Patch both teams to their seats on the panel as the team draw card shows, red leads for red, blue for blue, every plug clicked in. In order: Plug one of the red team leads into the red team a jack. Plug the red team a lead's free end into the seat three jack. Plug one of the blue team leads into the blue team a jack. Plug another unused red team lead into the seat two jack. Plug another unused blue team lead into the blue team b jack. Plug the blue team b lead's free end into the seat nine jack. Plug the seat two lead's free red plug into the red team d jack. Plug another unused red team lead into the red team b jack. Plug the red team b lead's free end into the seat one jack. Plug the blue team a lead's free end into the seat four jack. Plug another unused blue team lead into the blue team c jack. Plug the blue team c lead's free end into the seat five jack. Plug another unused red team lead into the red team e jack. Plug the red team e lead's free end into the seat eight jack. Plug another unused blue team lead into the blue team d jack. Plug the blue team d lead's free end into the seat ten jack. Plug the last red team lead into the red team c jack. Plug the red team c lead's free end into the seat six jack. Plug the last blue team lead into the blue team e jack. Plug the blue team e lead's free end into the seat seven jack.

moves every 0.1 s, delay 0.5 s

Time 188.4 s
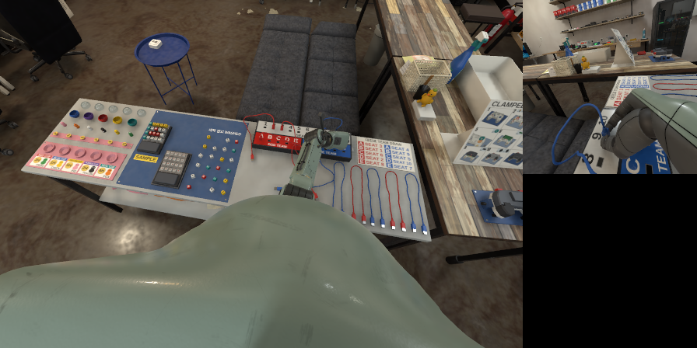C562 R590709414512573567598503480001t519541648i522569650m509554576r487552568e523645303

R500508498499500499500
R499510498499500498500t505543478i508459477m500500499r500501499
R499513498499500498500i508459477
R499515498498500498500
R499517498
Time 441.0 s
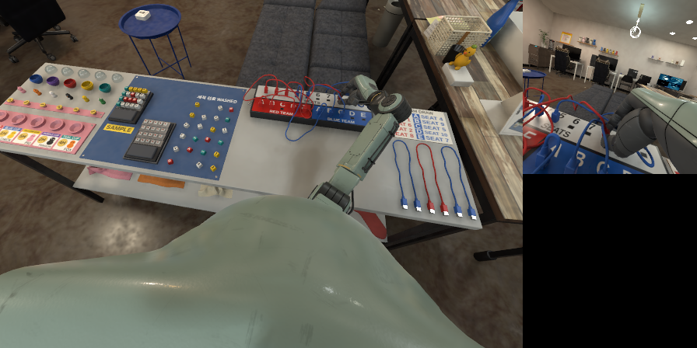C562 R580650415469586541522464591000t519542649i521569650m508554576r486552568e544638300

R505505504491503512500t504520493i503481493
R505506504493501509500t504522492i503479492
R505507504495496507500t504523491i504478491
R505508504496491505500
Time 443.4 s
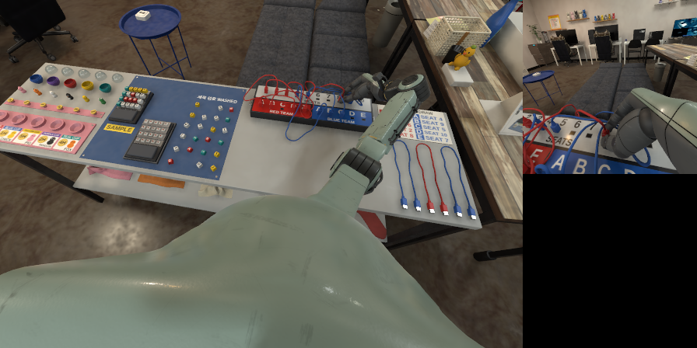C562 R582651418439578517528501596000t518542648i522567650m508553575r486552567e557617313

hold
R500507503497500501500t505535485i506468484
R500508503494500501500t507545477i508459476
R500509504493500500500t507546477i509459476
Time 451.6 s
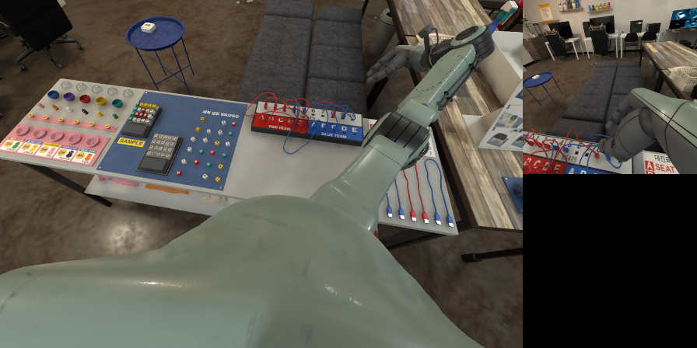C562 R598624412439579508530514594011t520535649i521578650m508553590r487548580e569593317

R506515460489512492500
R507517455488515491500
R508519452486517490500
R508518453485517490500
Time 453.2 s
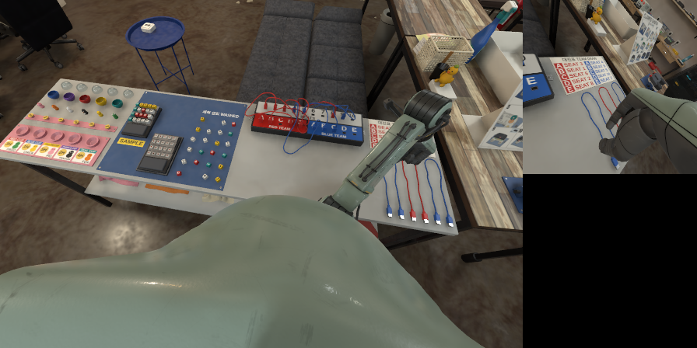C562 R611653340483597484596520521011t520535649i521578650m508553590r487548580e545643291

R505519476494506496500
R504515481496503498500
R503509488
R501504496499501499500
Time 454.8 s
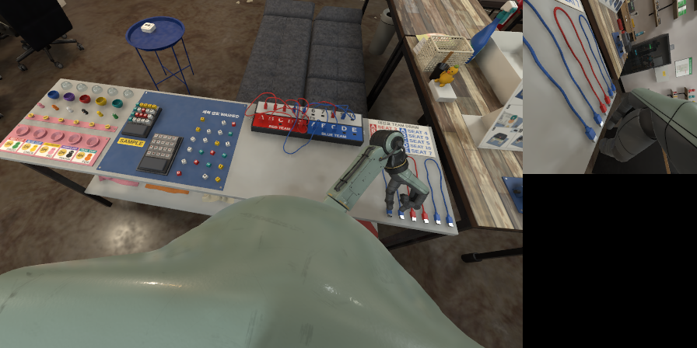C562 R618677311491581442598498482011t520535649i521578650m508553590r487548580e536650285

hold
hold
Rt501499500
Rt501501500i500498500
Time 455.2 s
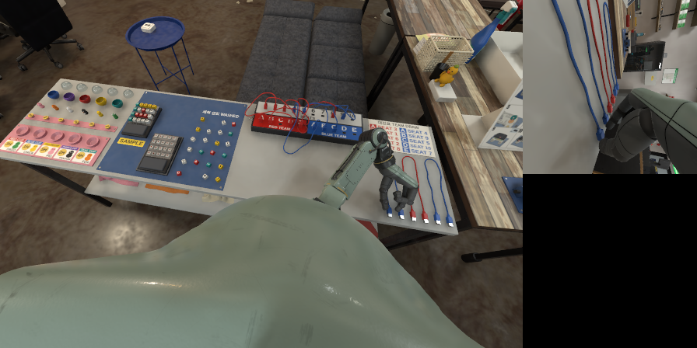C562 R618684313490567426598495482011t520535649i521578650m508553590r487548580e538646291

Rt501505500i500494500
hold
Rt501506500i500494500
Rt501506500i501494500
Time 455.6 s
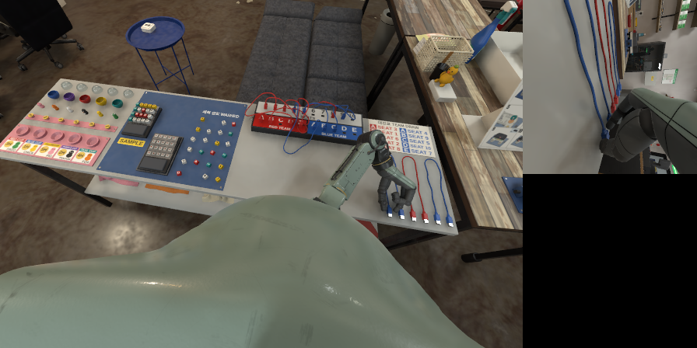C562 R618686313491567426598495483011t519535649i521578650m508553590r487548580e538646291

Ri501494500
Rt501503499i501496499
Rt502508497i502491496m500500497r500500498
Rt502513495i502486494m500499496r500500496
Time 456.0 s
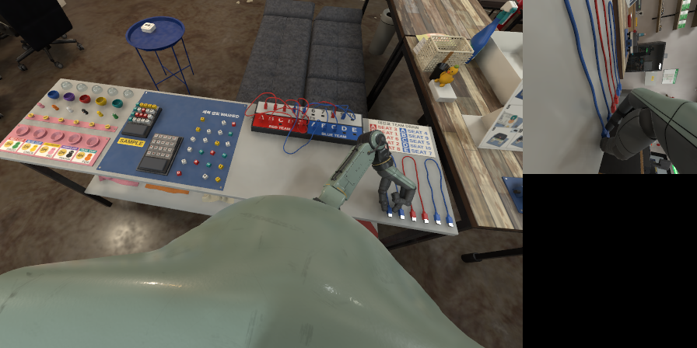C562 R618686313491567426598495483005t518539649i521572651m508553590r487548580e538646291

Rt502515495i502485494
Rt502513496i502487496m500500496r500500496
Rt501508498i501492498m500500496r500500497
Rt501506498i501494498m500500496r500500497
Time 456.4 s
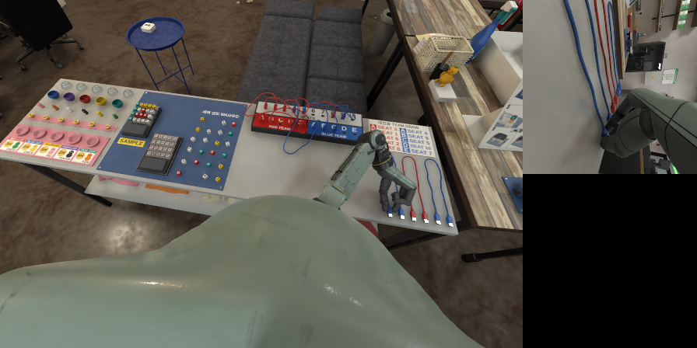C562 R618686313491567426598495483002t519540649i521570651m508553590r487548580e538646291

Rt501507498i501493498m500500496r500501497
Rt501506498m500500496r500501497
Rm500500496r500501497
Ri501494498m500501497r500501498
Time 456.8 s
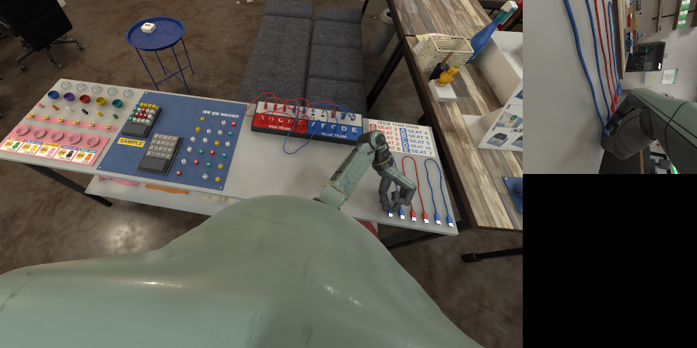C562 R618686313491567426598495483000t519541648i521569650m508552585r487548575e538646291

hold
R500493500
R500483500
R499472502503500499500
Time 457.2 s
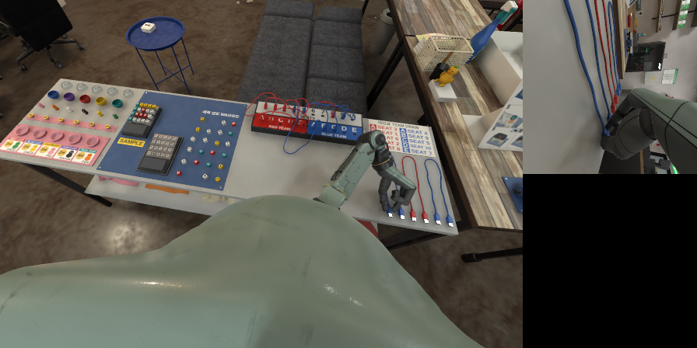C562 R618686313491567426598495483002t519540648i521569650m508553579r487549571e538646291

R497465506507500498500
R493463517512501497500t502508498i501492498r500501499
R489465531516501496500t502510498i502491498m500500499
R485470541519502496500t502511497i502489497r500501498
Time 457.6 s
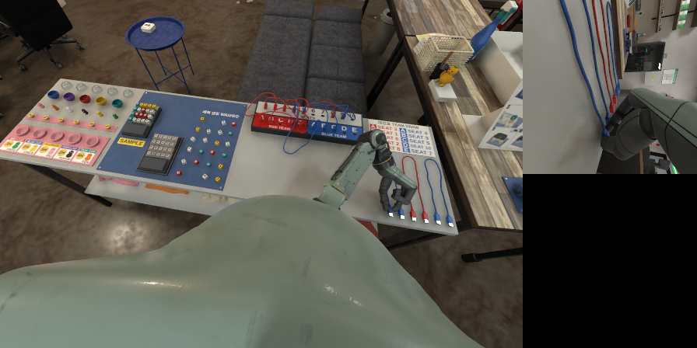C562 R618682313491567426598495483002t519541648i522570650m508554578r487550570e538646291

R483476546522502496500t502512497i502488496m500500498
R482481547523502497500t502513496i502486495
R482484547524503498500t502514496
R483487548525503499500
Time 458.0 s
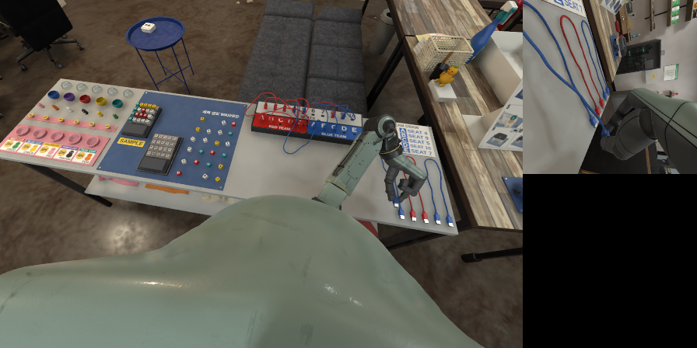C562 R616669319493577437598493481002t519541648i521570650m508554578r487551569e537646292

R483490548525503501500
R483494549524504502500
R483497549524504502500
R483501547521503503500
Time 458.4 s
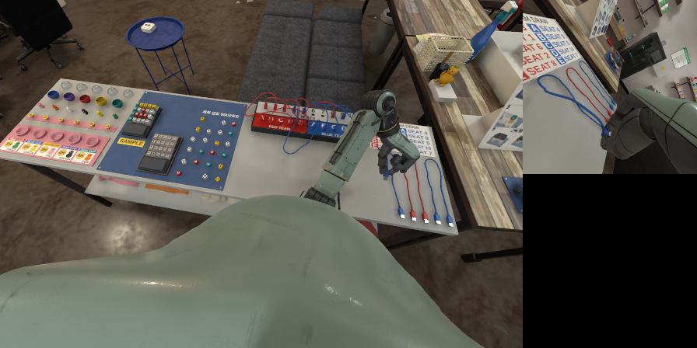C562 R608659341497594467597494476001t519541648i522569650m508554576r487551568e536643298

R485503544518503504500
R487505540515502504500
R489507534512501503500
R493511523508501502500
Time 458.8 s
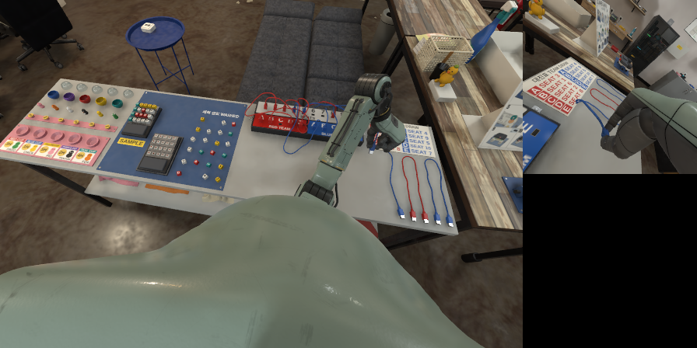C562 R600656367496600508595506471001t519541648i522569650m508554576r487551568e534640303

R496515513505501501500
R498512505t502513497i501488496
Rt502508498i500492497
Rt502506498i500494498
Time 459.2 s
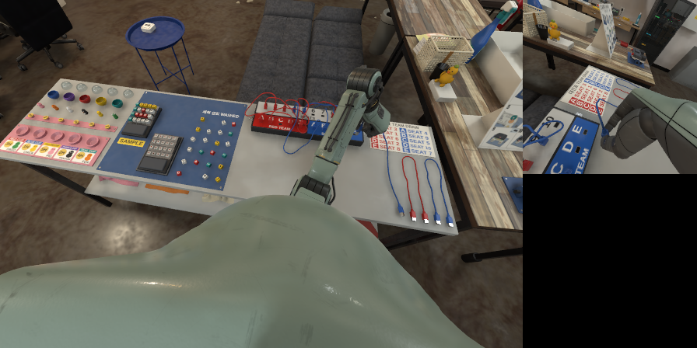C562 R594657384492595529594517470001t519541648i522569650m508554576r487551568e533639306

Rm500500501
R501500500r500500501
Rm500500502
hold
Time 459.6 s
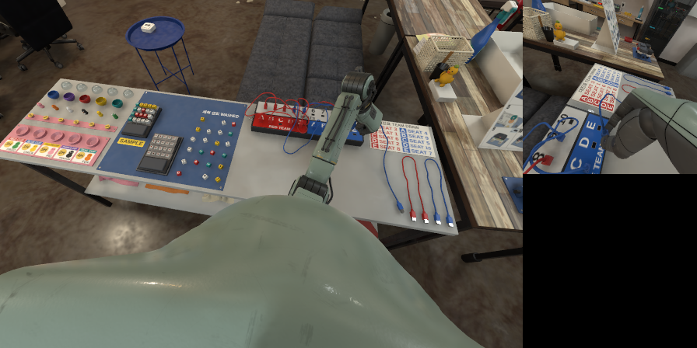C562 R592662390491593534593520470001t519541649i522569650m508554576r487551568e532639306

R500500500t501508499i501493498
R499505504500499500500t501508498i501492497m500500499
R498511509500498499500r500500499
R497515511500498499500
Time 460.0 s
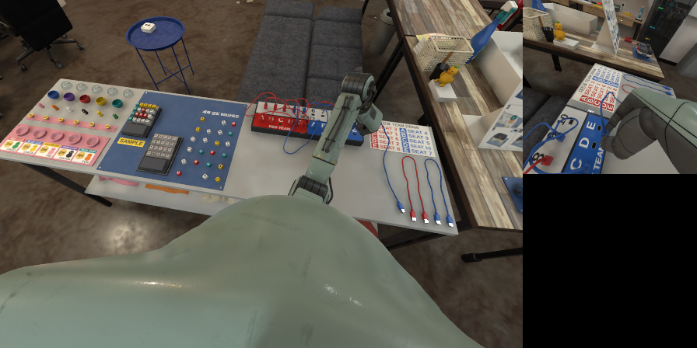C562 R592662390491593534593520470002t520541648i521570650m508554576r487551568e532639306

R496516511
R497514508
R498512505
R499509502
R499506500
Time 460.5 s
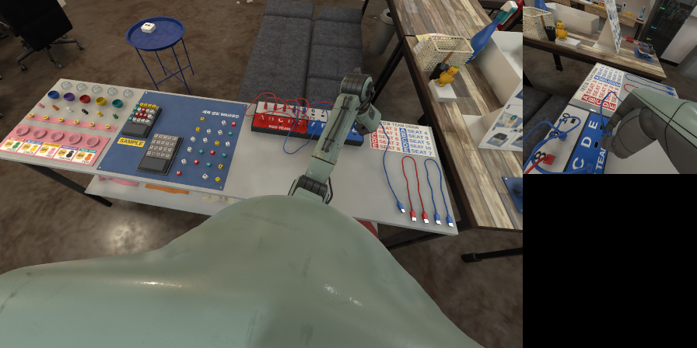C562 R592664392491593534594520472002t520541649i521570650m508554577r487551569e531639306

R501504501
R503502502
R503501502501500499500
R503501502502500498500
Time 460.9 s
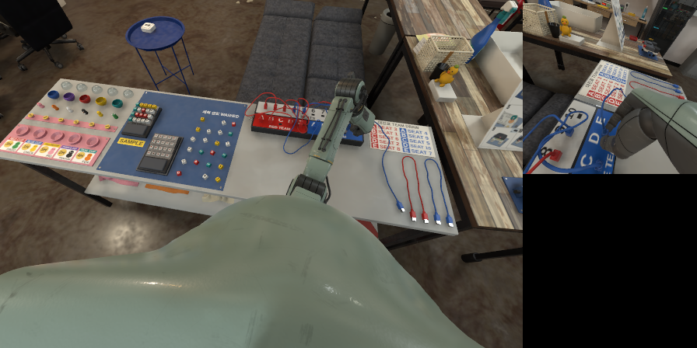C562 R591670395491594534594519472002t520541649i521570650m508554577r487551568e530639307

R499501500504501493500
R496501498506502487500t499509498m500501499
R493502495509504485500t500510497i502490497
R492503494512505486500t500512497i502488497
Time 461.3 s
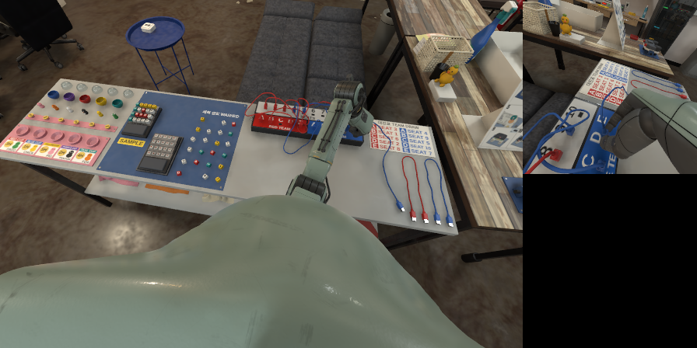C562 R591672396491593534594519473002t520541649i521569650m508554577r487551568e530639307

R494506493513504489500t500514496i502487496
R496508493513502493500t500515495i502485494
R498509493512496496500t501517495i503483494
R499510493511488498500t500517494i503482493
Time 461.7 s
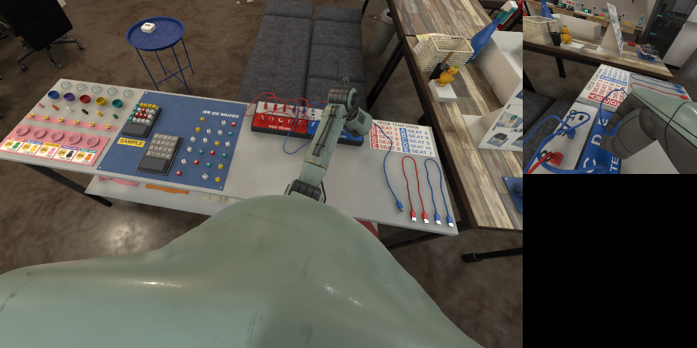C562 R592673396501592540595511472002t520541649i521569650m508554576r487551568e527643303

R501509494508486500500
R502506497504487500500
R500505500
R497505500499501500500
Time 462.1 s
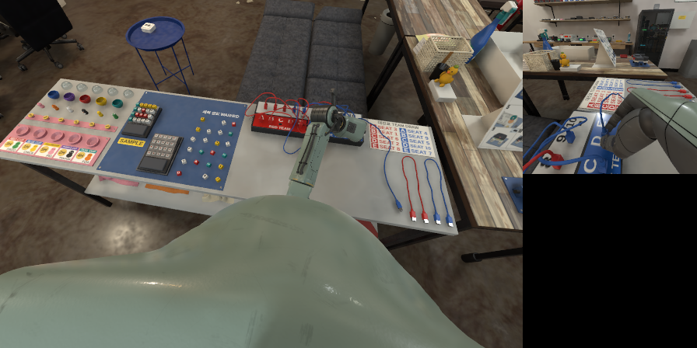C562 R590673395518581556595501468002t520541648i521569650m508555576r487551568e519652292

R495505500499505500500
R494504501499505500500
hold
hold
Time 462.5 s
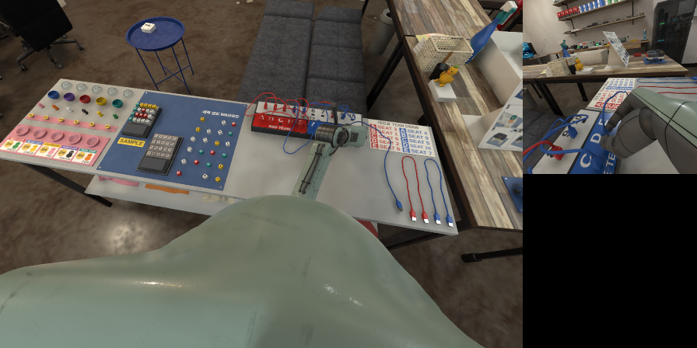C562 R590674393508573568599502486002t520541648i522569650m508555576r487551568e518657281

R497505500499500501500
hold
hold
hold
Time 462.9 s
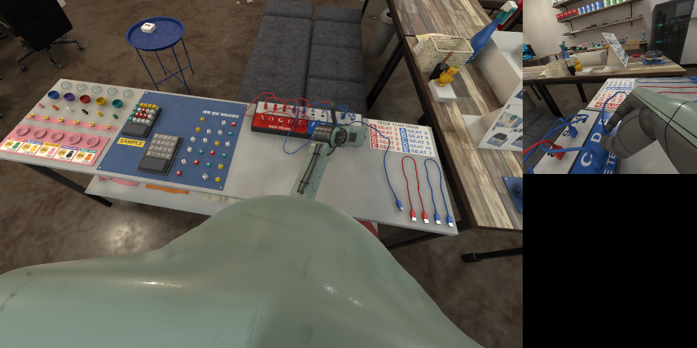C562 R589674393512573567598501481001t519541648i522569650m508555576r487551568e517657282

R500505502496502502500t501521493i504479492
R501506504494505502500t503533486i506468485m500499501
R501507503497504499500t504536484i507466483
R500509500500501497500i506466483
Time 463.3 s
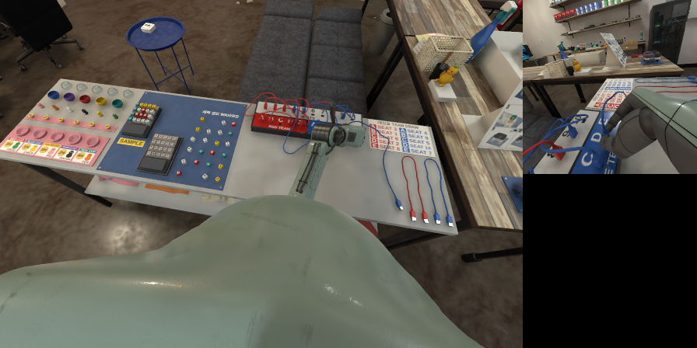C562 R588674393512573567598501481001t519541648i522569650m508555576r487551568e517657282

R501510501498500500500
R502510502495500504500m500501499
hold
hold
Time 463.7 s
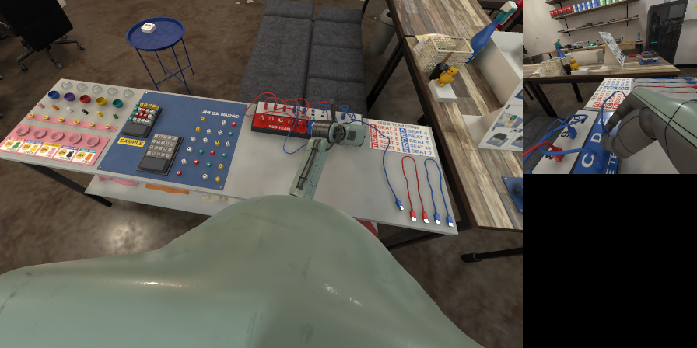C562 R589674394515576564597501476000t519541648i523568650m508554576r487551568e517655285

R501509501498500501500
hold
hold
R500507501t503528489i505474488
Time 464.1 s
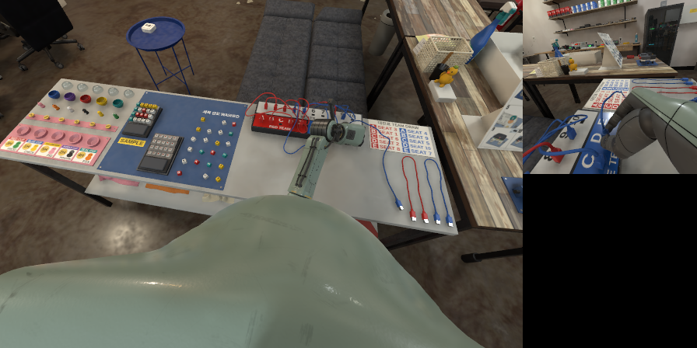C562 R590675394515577563597501476000t519542648i522568650m508554576r487551568e518655286

R500505501t501510497i502491497
R501503501t500499500i500501500
R501501500500499500500
R500500500501498499500t500499500
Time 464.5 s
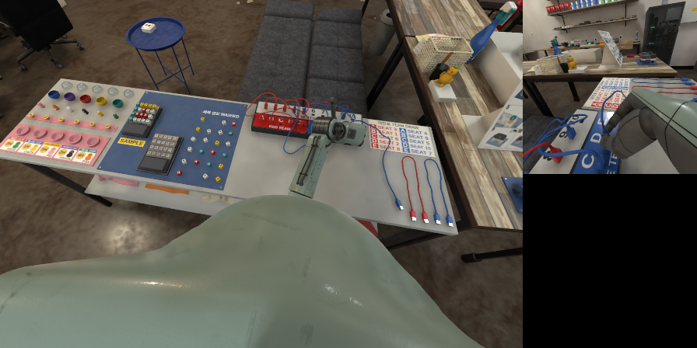C562 R590675394514577562597501476001t519541648i522568650m508555575r487551568e518654287

R500499500502497499500i499500500
R501495500503497499500t500498500i499502500
R501491500503497499500t500497499i499503499
R500489500502498499500i500503499
R500490500501499499500t501499500i500502500m500500502r500499502
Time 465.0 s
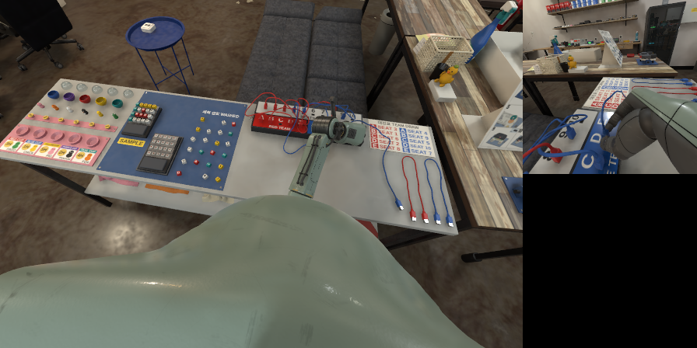C562 R589674394514578562597502476004t519539649i522570650m508555575r487551568e518655286

R500494500i500502501m500500505r500499506
Rm500498508r500497508
Rm499498510r500498508
Rt500501500i500501500r500499506
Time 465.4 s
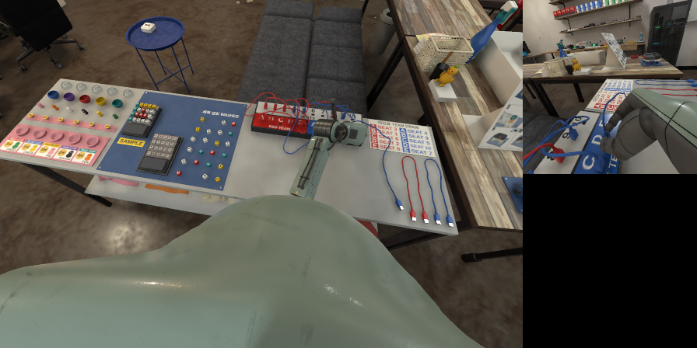C562 R589672394512575565598501481007t519537648i521571650m508555575r487551568e518655284

Ri500498500m500500506r500500504
Rt500504500i500495500
Rt500504500m500500502
Rt500504500i500495500
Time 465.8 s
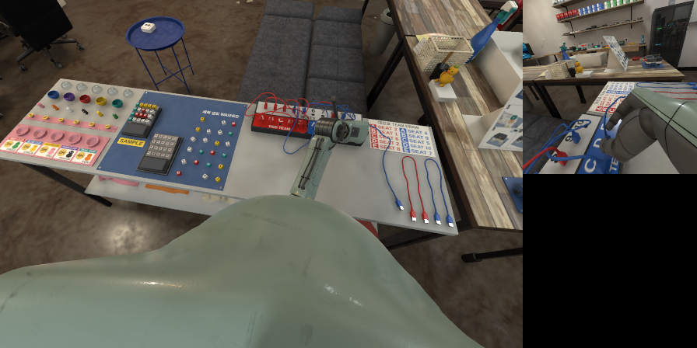C562 R590669394512574566598500482009t519536648i521575650m509554580r487550573e518655284

Rt500504500
Rt500504500
Rt500499500i500498500
Rt501507498i502490497m500500499r500500499
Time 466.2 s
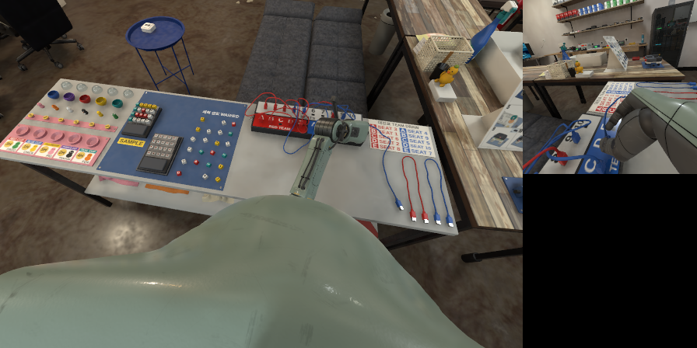C562 R590669394512574566598500482006t520538648i521573650m508552589r487548579e518655284

Rt501517494i503482493m500500496r500500496
Rt502522492i504478491
Rt501518494i503482493m500500496r500500496
R500502500t501515495i503485494m500500496r500500497
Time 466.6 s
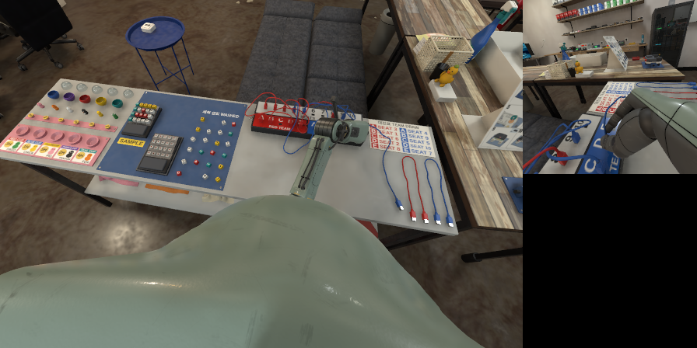C562 R590669394512574566598500482000t520543648i522569650m508552589r487548579e518655284

R500504500t501510497i502489496m500500496r500500497
R500507499t500505498i501494498m500500496r500501497
R500509499t500507498i501493498m500500497r500501497
R499512499t500508498i501492497m500501497
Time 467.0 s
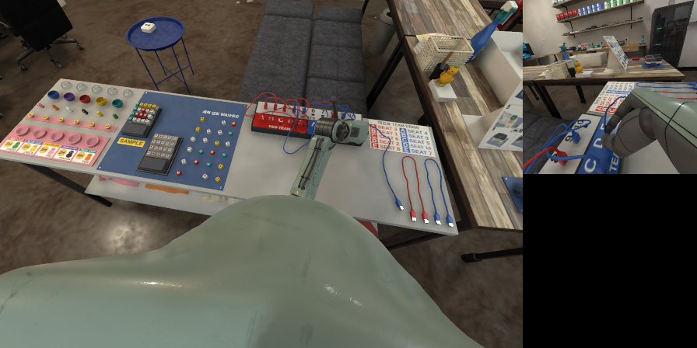C562 R589669394512574566598500482000t520545648i522564649m508552586r487549576e518655284

R499514499i501491497m500501497r500501497
R500514500i501491497m500501497
R500515500t498507498i501493498r500501498
Rt498506498m500500498r500501498
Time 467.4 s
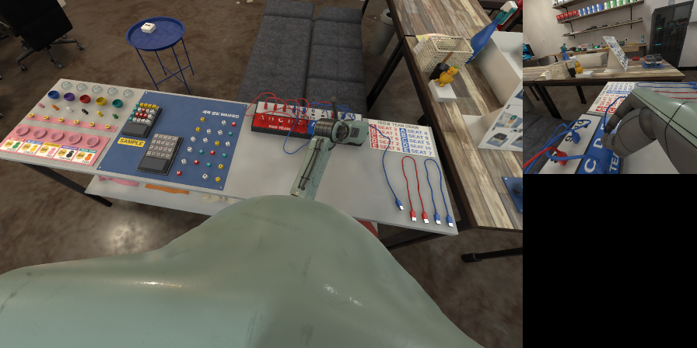C562 R590670394513574566598500482000t521544648i523564650m508552581r487549572e518656284

Rt497505498i500495498m500500499r500501499
Rt497504499i500496499m500500501r500500501
Rt497504499m500500503r500499502
Rt497507498i501493498r500499503
